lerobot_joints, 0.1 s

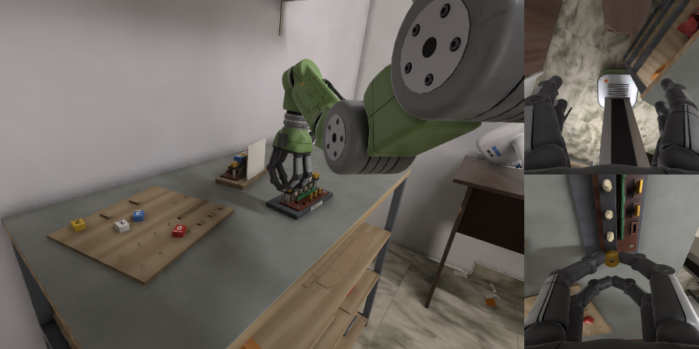R joints 71 -21 63 64 129 143 -93, 218 -537 73, 6 10 -99, -84 54 0, 13, tips 19 -14 146, 18 15 146, -18 5 142, -18 -5 142. L joints -18 -22 85 56 105 165 -148, 451 78 191, 0 0 -100, 0 -100 0, 126, tips 18 74 147, 18 -74 147, -18 -74 147, -18 74 147. Torso joints 804. Base. Camera 190 103 357, 13 -92 -37, -99 -16 6
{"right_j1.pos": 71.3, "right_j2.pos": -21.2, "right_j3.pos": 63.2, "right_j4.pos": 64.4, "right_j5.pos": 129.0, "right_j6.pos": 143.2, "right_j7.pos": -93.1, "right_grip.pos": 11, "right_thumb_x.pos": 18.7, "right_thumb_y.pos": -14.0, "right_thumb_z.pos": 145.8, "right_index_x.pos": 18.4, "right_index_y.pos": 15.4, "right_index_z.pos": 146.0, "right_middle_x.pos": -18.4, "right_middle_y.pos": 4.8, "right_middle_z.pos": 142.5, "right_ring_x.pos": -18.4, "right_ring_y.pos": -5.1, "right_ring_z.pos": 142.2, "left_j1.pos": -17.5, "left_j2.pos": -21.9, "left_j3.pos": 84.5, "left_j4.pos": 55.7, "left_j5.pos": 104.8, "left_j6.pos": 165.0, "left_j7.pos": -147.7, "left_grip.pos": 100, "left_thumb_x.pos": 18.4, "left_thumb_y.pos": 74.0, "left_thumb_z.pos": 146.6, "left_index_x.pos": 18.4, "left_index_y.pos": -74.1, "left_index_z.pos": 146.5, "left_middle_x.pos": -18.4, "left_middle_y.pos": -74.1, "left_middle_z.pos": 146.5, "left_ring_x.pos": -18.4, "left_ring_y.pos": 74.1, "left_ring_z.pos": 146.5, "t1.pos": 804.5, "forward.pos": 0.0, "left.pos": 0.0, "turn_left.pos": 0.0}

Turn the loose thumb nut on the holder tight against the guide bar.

{"right_j1.pos": 71.5, "right_j2.pos": -18.7, "right_j3.pos": 55.1, "right_j4.pos": 73.1, "right_j5.pos": 131.2, "right_j6.pos": 142.7, "right_j7.pos": -63.2, "right_grip.pos": 0, "right_thumb_x.pos": 18.4, "right_thumb_y.pos": 9.0, "right_thumb_z.pos": 133.6, "right_index_x.pos": 18.4, "right_index_y.pos": -18.2, "right_index_z.pos": 126.6, "right_middle_x.pos": -18.4, "right_middle_y.pos": -18.9, "right_middle_z.pos": 128.3, "right_ring_x.pos": -18.4, "right_ring_y.pos": 18.0, "right_ring_z.pos": 128.2, "left_j1.pos": -17.4, "left_j2.pos": -21.6, "left_j3.pos": 84.3, "left_j4.pos": 55.6, "left_j5.pos": 104.9, "left_j6.pos": 164.9, "left_j7.pos": -147.7, "left_grip.pos": 100, "left_thumb_x.pos": 18.4, "left_thumb_y.pos": 74.0, "left_thumb_z.pos": 146.6, "left_index_x.pos": 18.4, "left_index_y.pos": -74.1, "left_index_z.pos": 146.5, "left_middle_x.pos": -18.4, "left_middle_y.pos": -74.1, "left_middle_z.pos": 146.5, "left_ring_x.pos": -18.4, "left_ring_y.pos": 74.1, "left_ring_z.pos": 146.5, "t1.pos": 804.6, "forward.pos": 0.1, "left.pos": 0.1, "turn_left.pos": 0.0}
